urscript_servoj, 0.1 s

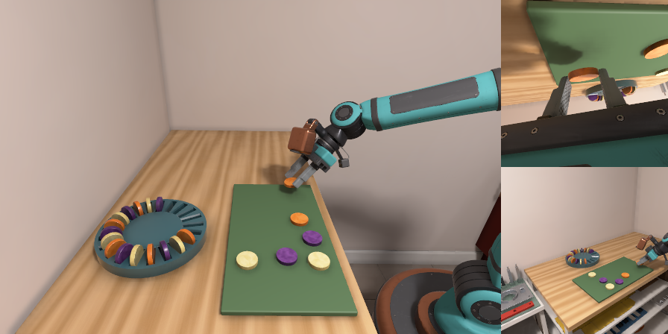R joints 31 -12 124 45 44 -72, 592 -189 60, 67 17 -72, -26 97 -1, 42. Base. Camera 757 515 455, -5 -89 -45, -100 5 1
servoj([0.5380, -0.2167, 2.1615, 0.7860, 0.7716, -1.2635])
rq_move(158)
set_base([0.000, 0.000, 0.0000])

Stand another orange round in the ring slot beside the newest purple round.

servoj([0.5138, -0.1433, 2.0496, 0.6817, 0.9314, -1.2923])
rq_move(163)
